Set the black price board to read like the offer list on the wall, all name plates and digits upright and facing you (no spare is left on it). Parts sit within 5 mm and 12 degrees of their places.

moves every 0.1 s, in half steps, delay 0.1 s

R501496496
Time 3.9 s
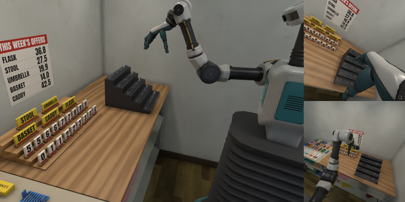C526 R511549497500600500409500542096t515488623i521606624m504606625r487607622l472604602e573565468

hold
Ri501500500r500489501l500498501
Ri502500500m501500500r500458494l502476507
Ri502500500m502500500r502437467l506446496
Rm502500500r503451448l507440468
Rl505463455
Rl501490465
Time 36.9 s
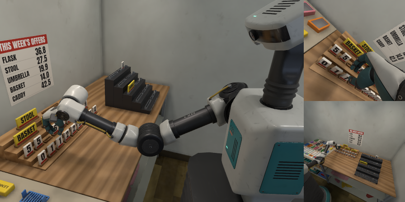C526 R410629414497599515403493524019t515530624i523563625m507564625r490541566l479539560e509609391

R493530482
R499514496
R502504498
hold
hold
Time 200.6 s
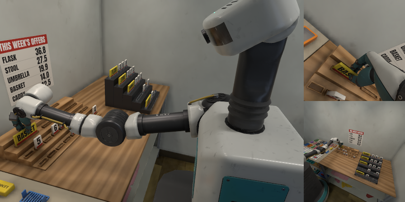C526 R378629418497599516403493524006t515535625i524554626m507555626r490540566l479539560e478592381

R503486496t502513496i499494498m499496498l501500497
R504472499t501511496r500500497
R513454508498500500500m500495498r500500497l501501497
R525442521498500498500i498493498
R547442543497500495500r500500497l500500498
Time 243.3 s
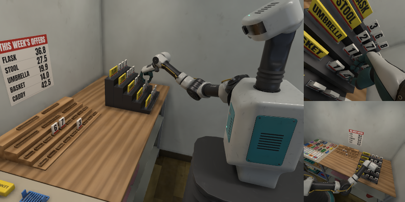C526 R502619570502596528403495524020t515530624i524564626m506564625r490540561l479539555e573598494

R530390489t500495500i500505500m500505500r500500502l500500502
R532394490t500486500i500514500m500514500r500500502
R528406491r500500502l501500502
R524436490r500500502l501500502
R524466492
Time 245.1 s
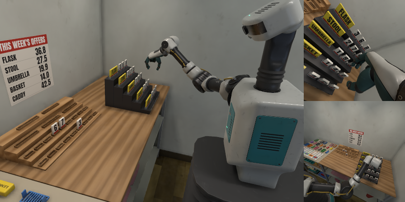C526 R511595568502596528403496524047t515516624i524578626m506578625r490541566l479539560e581589500

hold
hold
hold
hold
hold
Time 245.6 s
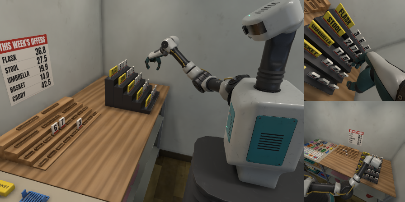C526 R511595568502596528403496524047t515516624i524578626m506578625r490541566l479539560e581589500

hold
hold
hold
hold
hold
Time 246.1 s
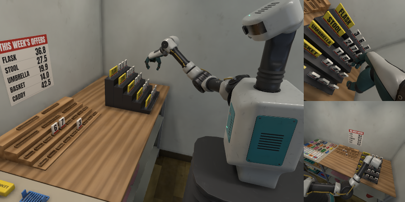C526 R511595568502596528403496524047t515516624i524578626m506578625r490541566l479539560e581589500

done
